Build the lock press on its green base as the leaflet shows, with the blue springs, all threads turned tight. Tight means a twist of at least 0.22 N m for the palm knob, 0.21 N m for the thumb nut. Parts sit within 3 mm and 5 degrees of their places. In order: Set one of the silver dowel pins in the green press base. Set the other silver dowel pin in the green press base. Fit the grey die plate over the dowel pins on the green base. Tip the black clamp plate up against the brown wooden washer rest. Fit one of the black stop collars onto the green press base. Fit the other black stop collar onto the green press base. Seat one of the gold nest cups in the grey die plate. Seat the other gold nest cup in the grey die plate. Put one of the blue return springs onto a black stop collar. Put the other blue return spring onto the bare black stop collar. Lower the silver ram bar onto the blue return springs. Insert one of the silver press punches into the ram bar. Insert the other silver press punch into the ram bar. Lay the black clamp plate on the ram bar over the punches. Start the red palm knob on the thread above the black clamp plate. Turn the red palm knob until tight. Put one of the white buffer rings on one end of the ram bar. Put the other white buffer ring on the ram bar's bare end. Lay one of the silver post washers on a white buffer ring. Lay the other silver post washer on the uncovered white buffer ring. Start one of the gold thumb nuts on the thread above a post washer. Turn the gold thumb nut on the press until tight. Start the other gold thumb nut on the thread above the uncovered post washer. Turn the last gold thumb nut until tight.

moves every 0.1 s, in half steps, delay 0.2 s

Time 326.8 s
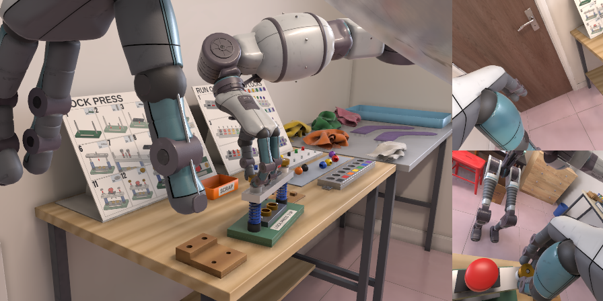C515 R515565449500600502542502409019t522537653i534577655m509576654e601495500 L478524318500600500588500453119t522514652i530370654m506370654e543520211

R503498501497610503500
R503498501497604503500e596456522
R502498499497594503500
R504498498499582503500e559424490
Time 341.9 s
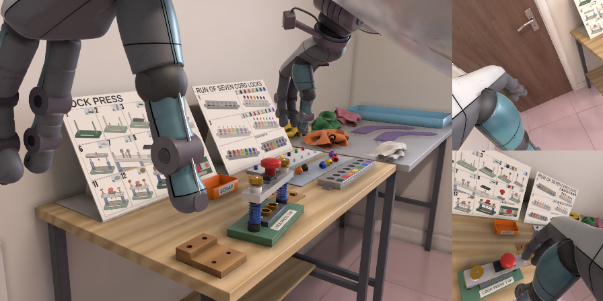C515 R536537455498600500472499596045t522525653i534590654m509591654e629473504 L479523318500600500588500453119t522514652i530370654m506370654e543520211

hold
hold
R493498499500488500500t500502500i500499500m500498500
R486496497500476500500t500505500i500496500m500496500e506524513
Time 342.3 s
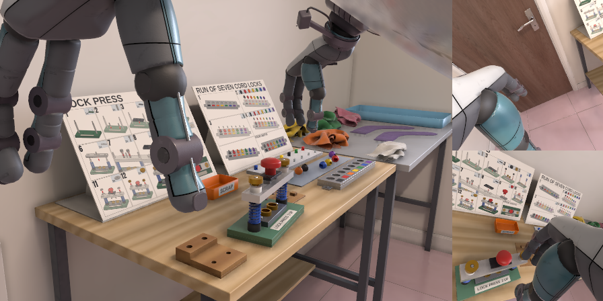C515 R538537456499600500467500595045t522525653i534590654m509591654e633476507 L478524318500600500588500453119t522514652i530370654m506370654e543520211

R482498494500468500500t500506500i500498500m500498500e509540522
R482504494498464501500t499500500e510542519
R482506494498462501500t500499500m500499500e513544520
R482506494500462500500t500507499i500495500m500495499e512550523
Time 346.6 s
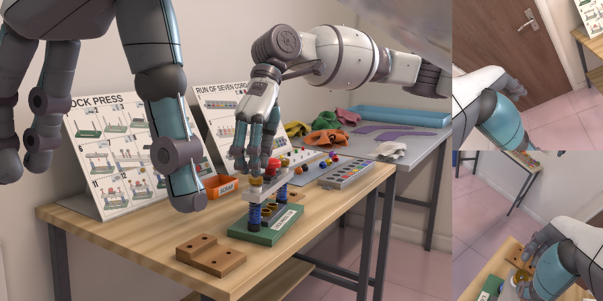C515 R515558449499600500449499414036t521530653i534586655m509586654e628517516 L478524318500600500588500453119t522514652i530370654m506370654e543520211

R500510500
R501520502502500499500
R501526502
R498524501
R498520501
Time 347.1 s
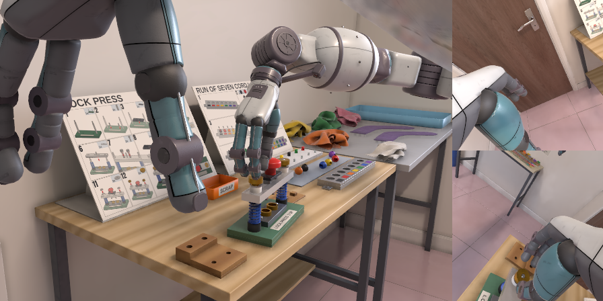C515 R515561450500600500449500414036t521530653i534586655m509586654e628518516 L479524318500600500588500453119t522514652i530370654m506370654e543520211

R500516500
R500510500
hold
hold
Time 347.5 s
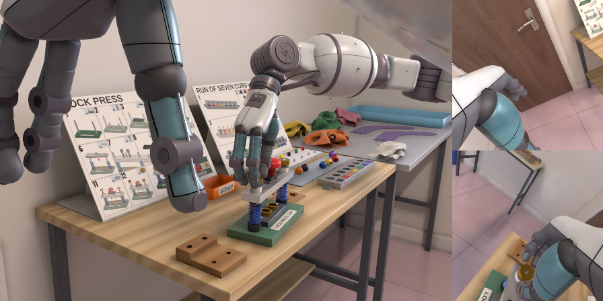C515 R515564450500600500449500414036t521530653i534586655m509586654e628520516 L478524318500600500588500453119t522514652i530370654m506370654e543520211

Rt500501500i500498500m500499500
Rt500504500i500495500m500496500
Rt500508500i500492500m500492500
Rt500510500i500490500m500490500
Rt500509500i500495500m500496500
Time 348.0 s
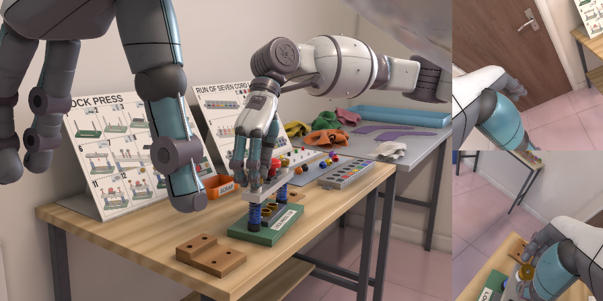C515 R515565450500600500449500414033t521531653i534584655m509585654e628520516 L478524318500600500588500453119t522514652i530370654m506370654e543520211

Rt500497500i500499500
Rt501507497i499495498m500497498
Rt502517495i498491497m500492497
Rt503525492i498488496m500489496
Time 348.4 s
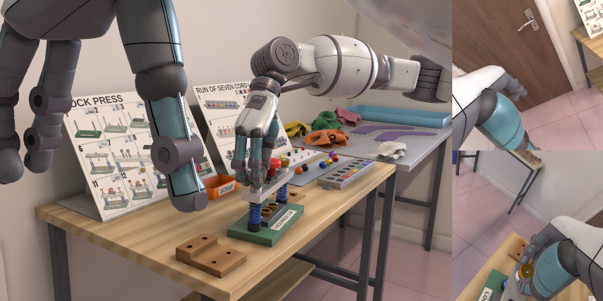C515 R515565450500600500449500414023t521535653i534578655m509578654e628520516 L479524318500600500588500453119t522514652i530370654m506370654e543520211

hold
Ri498488496m499490496
Rt503523493
hold
R500500500500506500500
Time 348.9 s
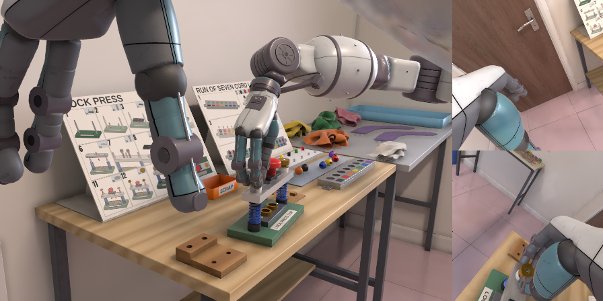C515 R515565450500600500449500414019t521537652i534577654m509576654e628520516 L478524318500600500588500453119t522514652i530370654m506370654e543520211

R500500500500532500500e525484507
R500498500500562500500
R500498500501570502500
R500498500499544503500
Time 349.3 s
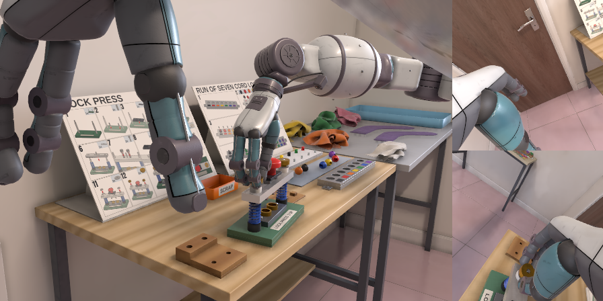C515 R515565450500600500432500427019t521537653i534577654m509576654e632518517 L478524318500600500588500453119t522514652i530370654m506370654e543520211

R500498500499518503500
hold
hold
R500498500502528499500e509478501
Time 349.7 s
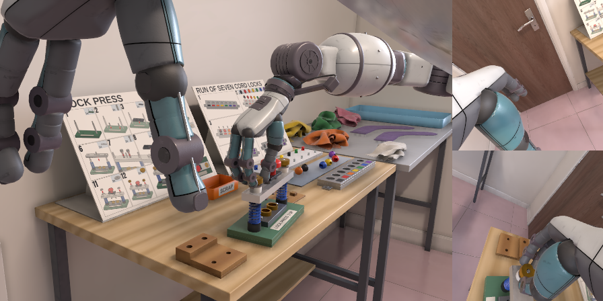C515 R515565450499600500419499442019t520537653i534577654m509576654e635516518 L478524318500600500588500453119t522514652i530370654m506370654e543520211

R500498500502558499500
R500498500500570500500t504520494i498489497m500491497
R500498500499550503500t504522493m500490496e502498499
Rt505523493i498488496
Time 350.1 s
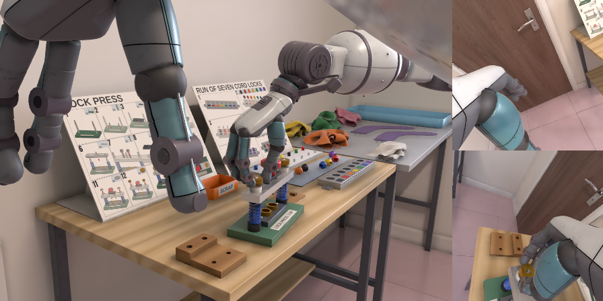C515 R515565449500600500407500464019t520537653i534577654m509577654e637513518 L478524318500600500588500453119t522514652i530370654m506370654e543520211

hold
hold
R499498498502532499500e484522498
R499498498501566497500e466552497
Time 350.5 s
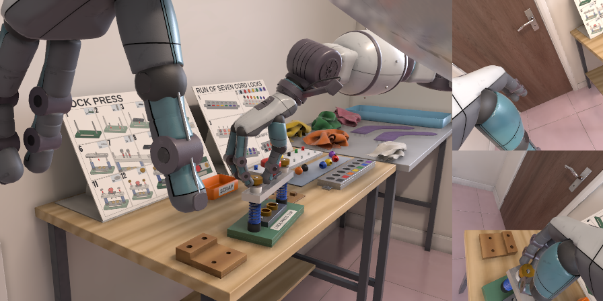C515 R515565450499600500402499478019t520537653i534577655m509577654e637513518 L478524318500600500588500453119t522514652i530370654m506370654e543520211

R497498499500572500500e458558494
R497498499501546502500
hold
hold
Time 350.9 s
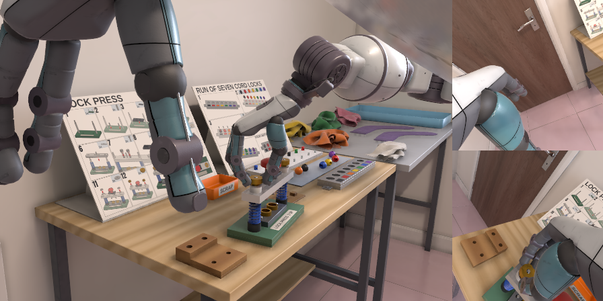C515 R515565449499600500401499516020t519536653i534576654m509577654e632520518 L478524318500600500588500453119t522514652i530370654m506370654e543520211

Rt508524493m499489495
R500498500500514500500e488516497
R500498500499552498500e452528486
R498498501500580500500
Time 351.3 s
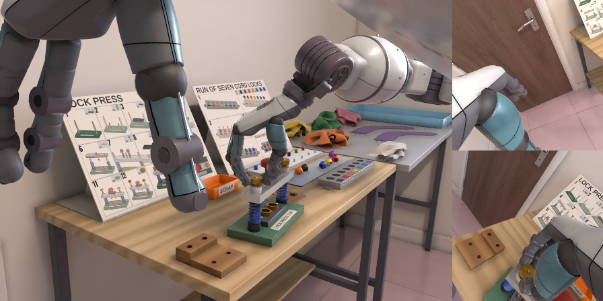C515 R515565449499600500403499522020t519537653i534576654m509577654e630522517 L479523318500600500588500453119t522514652i530370654m506370654e543520211

R500498500503560501500
hold
R501498502
R501498502500502500500t510524493m499488495
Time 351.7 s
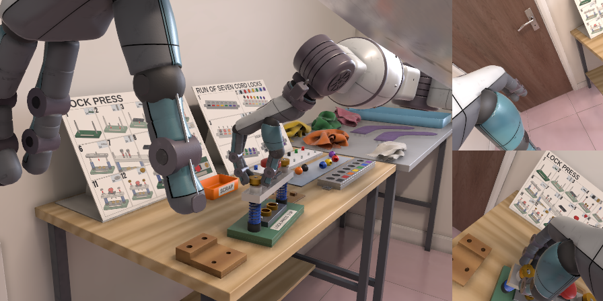C515 R515565449499600500417499556019t519536653i534575654m509578654e621525514 L478524318500600500588500453119t522514652i530370654m506370654e543520211

hold
hold
R501498502499546498500
R501498502500584500500e417490464
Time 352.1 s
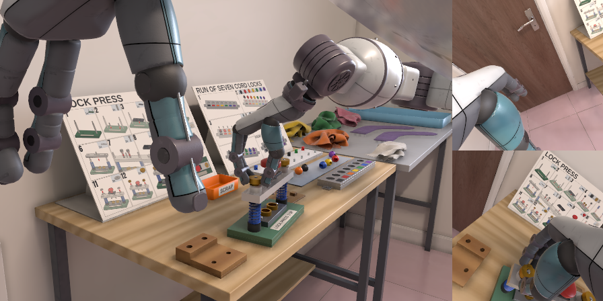C515 R515565449499600500418499557019t519536653i534575654m509578654e620525514 L478524318500600500588500453119t522514652i530370654m506370654e543520211

R497498499502570499500
hold
hold
hold
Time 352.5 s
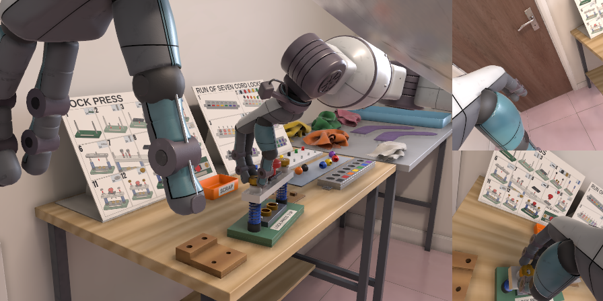C515 R515565449499600500446500584018t521538653i534574654m509577654e610524509 L478524318501600500588499453119t522514652i530370654m506370654e543520211

R501500502502528499500
R501500502500554500500e454480474
R501500502500566500500e452430468
R501498502502554499500e461414469
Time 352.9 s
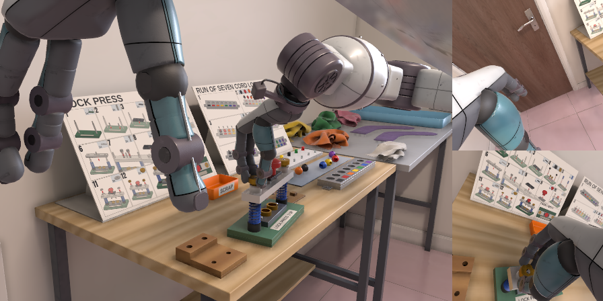C515 R515565449499600500457500590018t522538653i534575654m509577654e607524508 L479523318500600500588500453119t522514652i530370654m506370654e543520211

R501498502502530499500
hold
hold
hold
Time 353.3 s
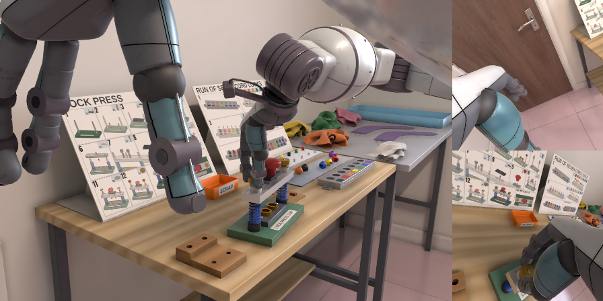C515 R515565449499600500485500599018t521538653i534574654m509577654e600513503 L478524318500600500588500453119t522514652i530370654m506370654e543520211

R502500504500538500500e478436475
R502500504500576500500e458392448
R502498504502574499500e462408451
R502498504501540497500
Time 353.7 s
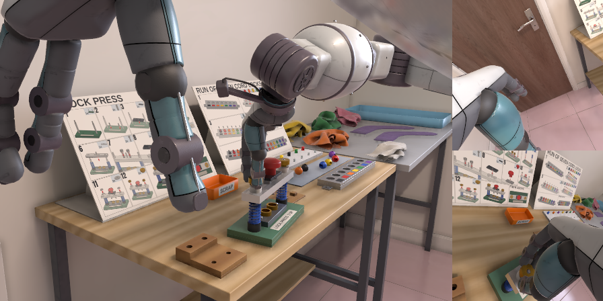C515 R515565449498600500501500600018t521537653i534574654m509577654e598509501 L479523318500600500588500453119t522514652i530370654m506370654e543520211

hold
Rt511523492i498492497m499487494
hold
R503500501500530500500e488476483
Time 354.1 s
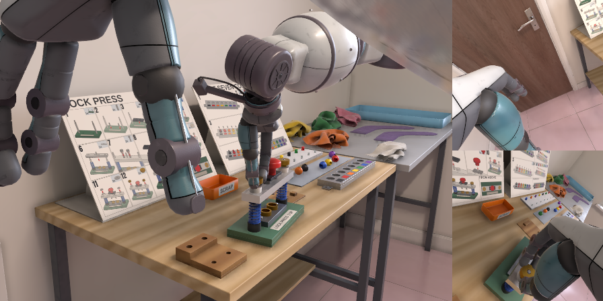C515 R514565449499600500526500597018t519537653i534573653m509577654e593497495 L478524318500600500588500453119t522514652i530370654m506370654e543520211

R503500501500572500500e470444456
R503498501500576500500e471440453
R503498501502544499500
Rt512524493m499488496
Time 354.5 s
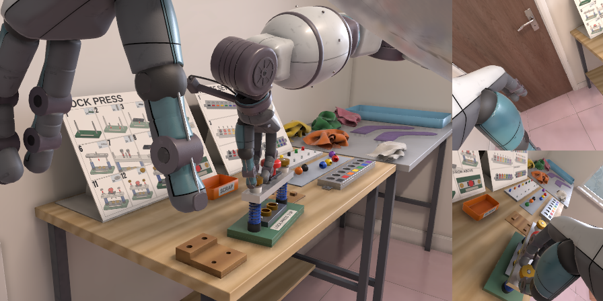C515 R514565449499600500553501585018t519537653i534573653m508577653e590492491 L478523318500600500588500453119t522514652i530370654m506370654e543520211

hold
hold
R504498500497510499500t513525492e501492497
R504500498497520499500e497458477
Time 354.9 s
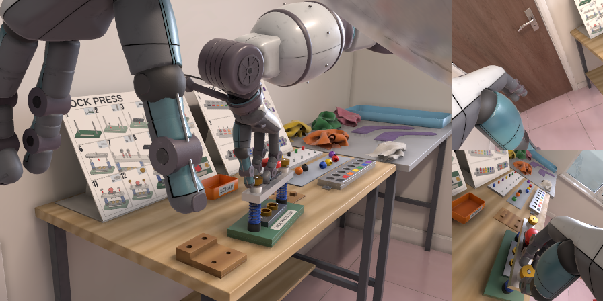C515 R514565449499600501561500579018t518537653i534573653m508577654e588488488 L478524318500600500588500453119t522514652i530370654m506370654e543520211

R504500498500526500500e495404443
R504498498500528500500e495374417
R504498500500528500500e495384411
R503498503500524500500t514525492e494420429
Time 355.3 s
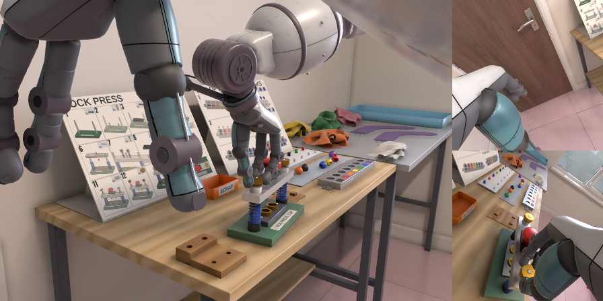C515 R514565449499600501570500571018t518537653i534573653m508577654e588479482 L478524318500600500588499453119t522514652i530370654m506370654e543520211

R505498502500516500500
R504498500t511526492i497491498m500486494
Rt501522493m500485494
hold
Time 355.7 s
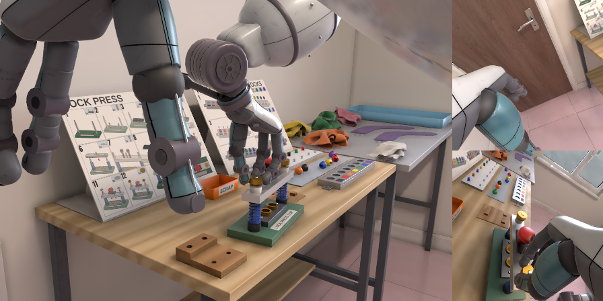C515 R514565450499600501579500561014t530540652i534572653m508577654e586462469 L478524318501600500588500453119t522514652i530370654m506370654e543520211

Rt500512497i499497499m500492497
Rt500502500i500500499m500499500
R504500494499480498500t501500500i500501500m500501500e506508513
R504502494499436498500t501500499e522528547
R502502495499400498500i500500499m500501499e540538572
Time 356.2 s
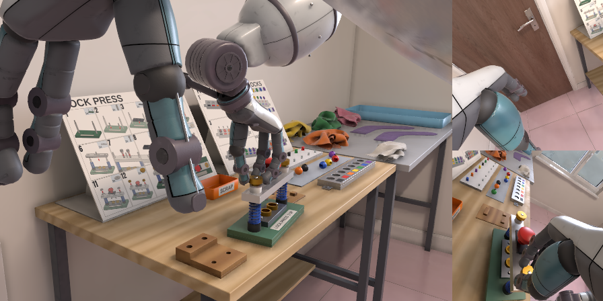C515 R514565450499600501576500565017t530538653i534573654m508578655e587463470 L478524318500600500588500453119t522514652i530370654m506370654e543520211

R502502495497384499500t499499499i500500499m500502499e553542584
R501502493498380501500t498496500i500504499m500505500e565550592
R501502493498380501500t493494500i500509500m500506500e577566600
R502502495500380500500t492495501i499509501m501504501e587588606
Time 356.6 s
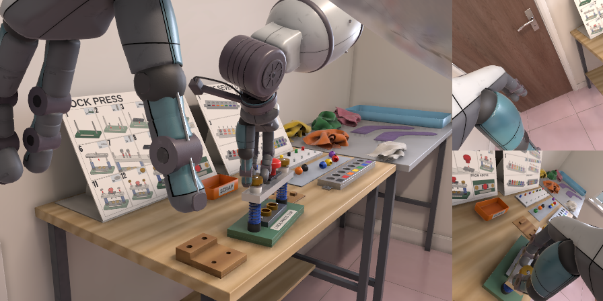C515 R514565449500600500522500597020t532536652i534575654m508579654e593469481 L478523318500600500588500453119t522514652i530370654m506370654e543520211

R501500497500382500500t493498501i499507501m501501500
R500500500498384501500t495503500i500499501m501497500
R502498499496386502500t498506500i500493500m500493500
R504500498497402503500t499506500i500489500m500495500e598548556
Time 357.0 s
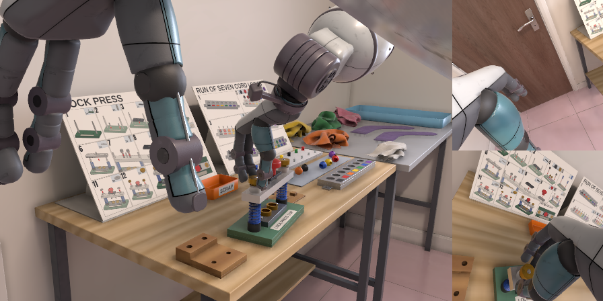C515 R514565449501600501444500583032t523532653i533585654m509584654e609483500 L478524318500600500588500453119t522514652i530370654m506370654e543520211

R503500501499440503500t500499500i500495500m500495500
R499500498499476503500t500501500i500499500m500499500
R498500496t501510497i499496498m500495498
Rt502519495i499492497m500492496
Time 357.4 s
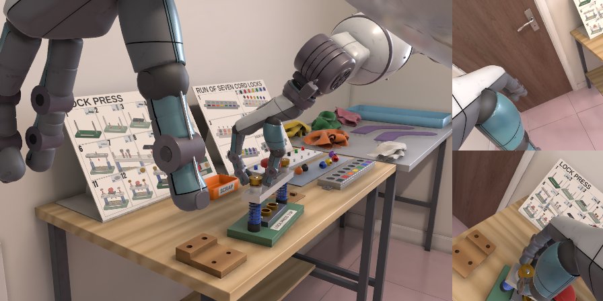C515 R515564449500600501408499540023t521535653i534577655m509578655e627491511 L479523318500600500588500453119t522514652i530370654m506370654e543520211

R499500498498512501500t502525492i498490496m500489495e492510501
R499498498498548501500e456514488
R498498501500578500500t502521494i498491498
R498498501503560501500t504522493i498490497m499488495
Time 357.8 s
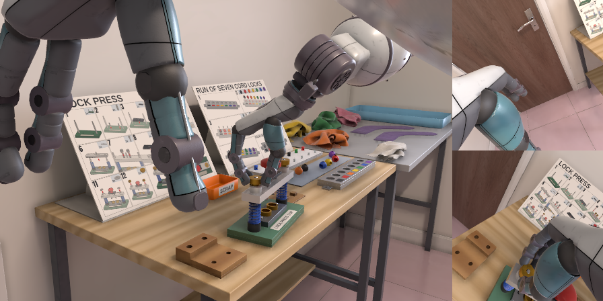C515 R515565449499600500411499546018t521538653i534575654m509578654e627492511 L479523318500600500588500453119t522514652i530370654m506370654e543520211

R500498500503526501500t508523493
Rt512523493i499493498m499487495
R502498504
R502498504501506497500
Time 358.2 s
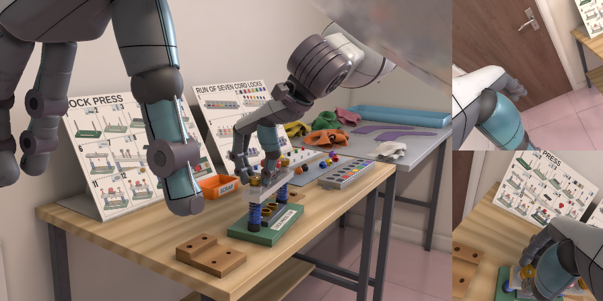C515 R514565448498600500432499573017t514538652i534573654m509579654e617492507 L478524318501600500588500453119t522514652i530370654m506370654e543520211

R499498503501534497500t512523493i497492497e468484481
R500498504500560500500
R502498504500550500500t514523493m499486494
hold
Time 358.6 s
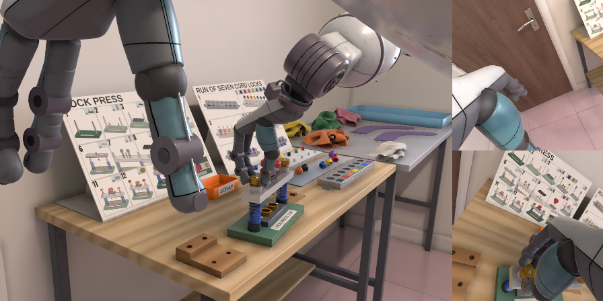C515 R514565448499600500447499585018t513538652i535574654m509579655e611490504 L478524318500600500588500453119t522514652i530370654m506370654e543520211

R501498502502506499500t517524493
hold
Rt516524493i497489496m499490496
Rt512518495i498491497m499494498
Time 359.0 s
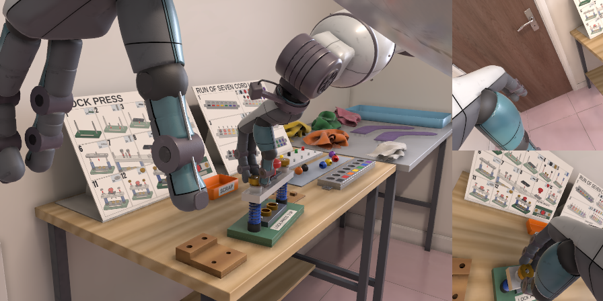C515 R515565449499600500456499590017t516538652i534576654m509575653e609490503 L479523318500600500588500453119t522514652i530370654m506370654e543520211

Rt504506499i499497499m500498499
Rt500499500i501500500m501500500
Ri500501500m501501500
Rt501500500i500501500
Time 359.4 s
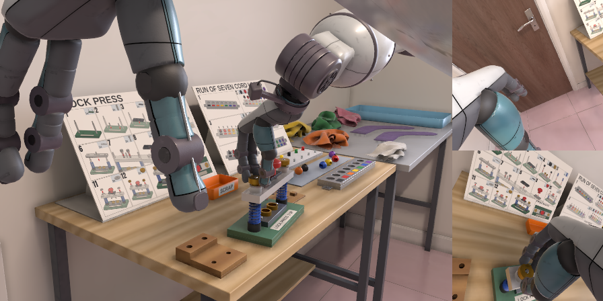C515 R515565449499600501456499590020t515536653i534577654m509576654e609490503 L479523318500600500588500453119t522514652i530370654m506370654e543520211

R497500497t501500500i500501500m500501500
R497498497t502498500i500503500m500503500
R497482499t502496500i500504500m500504499
R500464500499496498500t502499500i500501500m500501499
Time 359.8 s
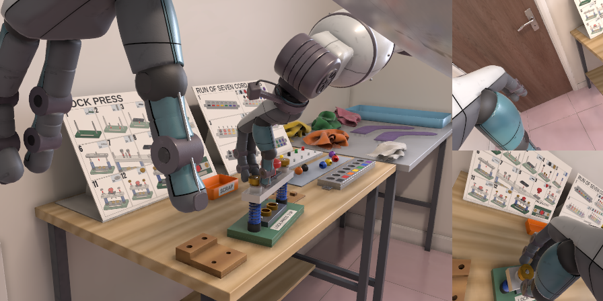C515 R515564449499600501457499590023t515535653i534578655m509578654e609490503 L479523318500600500588500453119t522514652i530370654m506370654e543520211

R509444501500484500500t502498500i500504500m500504500e534474509
R519434505500470500500t503495500i499507500m500507501e558472519
R533430510498462501500t503493500i499509500m500510501e576490531
R543436514497462499500t503495500e581522542
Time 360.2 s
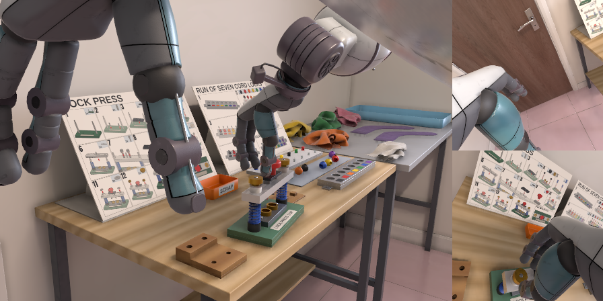C515 R516556449499600501450499587030t518532653i534582655m509582653e611487503 L478524318501600500588500453119t522514652i530370654m506370654e543520211

R551444517497462499500e588530543
R555450518500462500500e589534540
R560454518500460500500i500501500e593542539
R562464519498462501500
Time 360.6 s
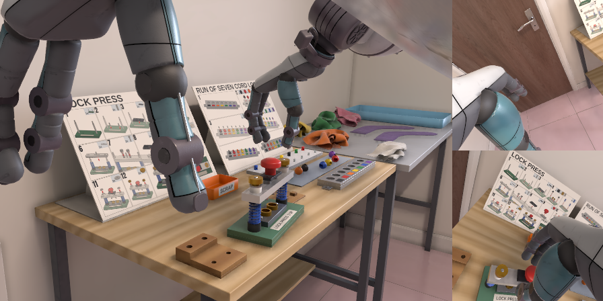C515 R526542453499600500426499568044t521526653i534590655m509590654e632490512 L478524318500600500588500453119t522514652i530370654m506370654e543520211

R555480518497470499500
R541492515499480498500
R520500507499490498500
R507502501
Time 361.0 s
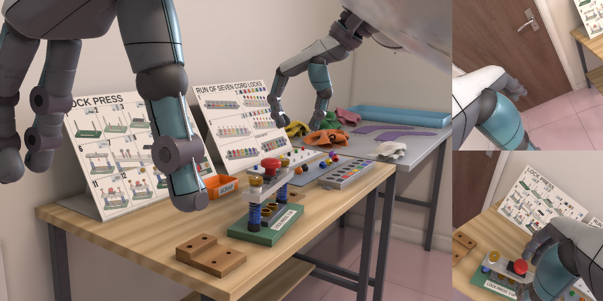C515 R537537456498600500414499551044t521526653i534591655m509591654e646496517 L479523318500600500588500453119t522514652i530370654m506370654e543520211

hold
hold
R500500500500500500500
hold
hold
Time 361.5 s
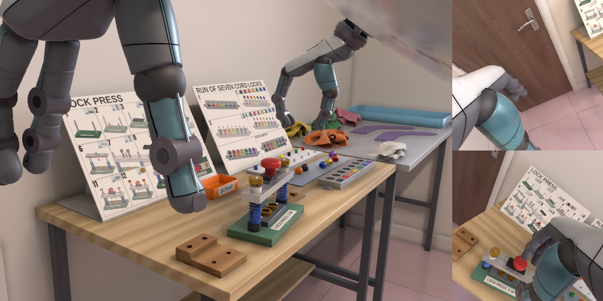C515 R539537456499600500413499549044t521526653i534591655m509591654e650497517 L478524318500600500588500453119t522514652i530370654m506370654e543520211

hold
hold
hold
hold
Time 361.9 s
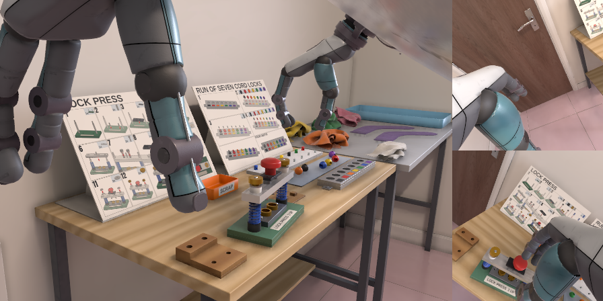C515 R539537456499600500413499549044t521526653i534591655m509591654e650497517 L478524318500600500588500453119t522514652i530370654m506370654e543520211

hold
hold
hold
hold
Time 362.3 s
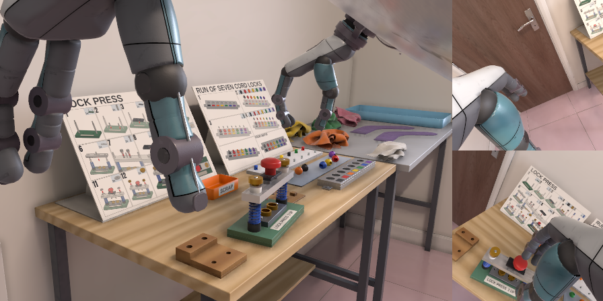C515 R539537456499600500413499549044t521526653i534591655m509591654e650497517 L478524318500600500588500453119t522514652i530370654m506370654e543520211

done
